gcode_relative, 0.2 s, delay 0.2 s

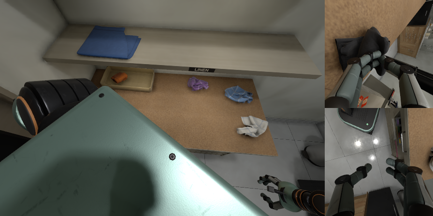R 340 -342 988, 4 10 -99, 91 41 7, 32, tips 0 -25 145, 12 24 147, -12 24 146. L 146 450 870, 8 -76 -64, 7 -64 77, 0, tips 0 8 144, 12 -3 146, -12 -4 147. Base. Head 40 62. Camera 100 42 1633, 36 30 -88, 64 -77 0

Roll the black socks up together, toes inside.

T1 G91 G1 X0.0 Y0.0 Z0.0 A0.0 B0.0 C0.0 S32.3
T2 G91 G1 X0.4 Y-6.4 Z-0.6 A-0.6 B0.2 C0.6 S0.0
